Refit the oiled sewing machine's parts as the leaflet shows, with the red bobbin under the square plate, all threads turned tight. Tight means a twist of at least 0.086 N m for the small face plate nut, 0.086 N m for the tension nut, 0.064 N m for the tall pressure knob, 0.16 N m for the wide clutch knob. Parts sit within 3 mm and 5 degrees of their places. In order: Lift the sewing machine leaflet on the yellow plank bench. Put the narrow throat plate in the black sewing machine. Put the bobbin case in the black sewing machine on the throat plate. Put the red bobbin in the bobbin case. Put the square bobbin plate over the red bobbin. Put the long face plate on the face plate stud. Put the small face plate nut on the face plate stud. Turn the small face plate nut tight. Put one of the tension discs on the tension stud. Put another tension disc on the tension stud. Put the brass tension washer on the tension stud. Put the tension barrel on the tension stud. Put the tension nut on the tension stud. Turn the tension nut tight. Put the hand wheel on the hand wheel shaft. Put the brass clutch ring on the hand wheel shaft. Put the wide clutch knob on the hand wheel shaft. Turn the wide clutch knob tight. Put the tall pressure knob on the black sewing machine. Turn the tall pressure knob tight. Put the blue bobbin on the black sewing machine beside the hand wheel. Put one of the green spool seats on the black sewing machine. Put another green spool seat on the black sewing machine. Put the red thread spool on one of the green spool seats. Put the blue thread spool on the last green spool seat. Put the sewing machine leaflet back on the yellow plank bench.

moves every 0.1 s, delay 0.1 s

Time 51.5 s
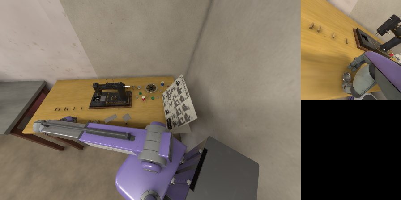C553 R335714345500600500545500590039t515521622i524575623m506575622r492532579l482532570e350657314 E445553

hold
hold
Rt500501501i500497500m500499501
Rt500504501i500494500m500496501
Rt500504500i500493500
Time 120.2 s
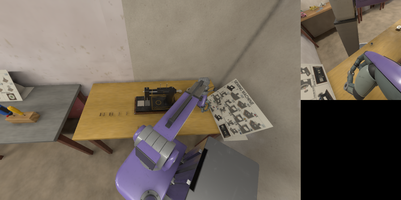C553 R612680368565569468430536438000t518534604i518561604m507533570r492528565l484531556e582633384 E445553

B519525500
B524532500
B527538500
B531544500
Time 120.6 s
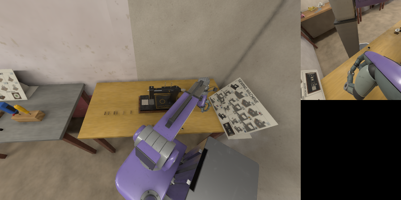C553 R611684363565569468430536438000t518534604i518561604m507533570r492528565l484531556e581638379 E445553

B536549500
B539552500
R498499500 B540555500
B541557500
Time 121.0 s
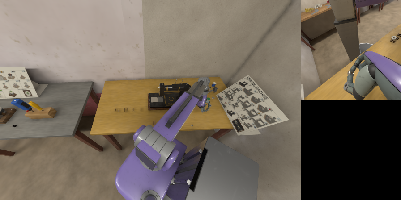C553 R606685360565569468431536438000t518534604i518561604m507533570r492528565l484531556e577639376 E445553

B542558500
B543558500
B542557500
B541556500
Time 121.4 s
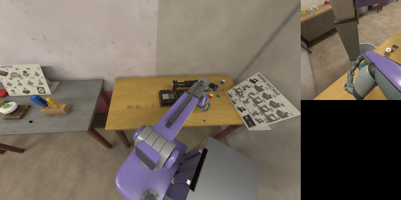C553 R611685362565569468430536438000t518534604i518561604m507533570r492528565l484531556e582638379 E445553

B538553500
B535548500
B532542500
B528537499
